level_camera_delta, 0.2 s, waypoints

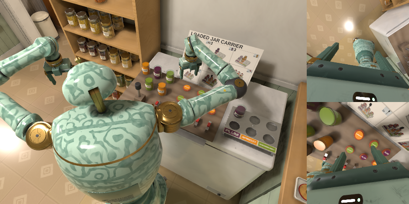R 164 811 787, 1 100 -1, 96 0 28, 76. L -468 720 685, 0 100 0, 99 0 15, 110. Base. Camera 968, -3 80 60, 100 4 0

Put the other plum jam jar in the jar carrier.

R458502531501500501500 L500500500500500500500 B500500500
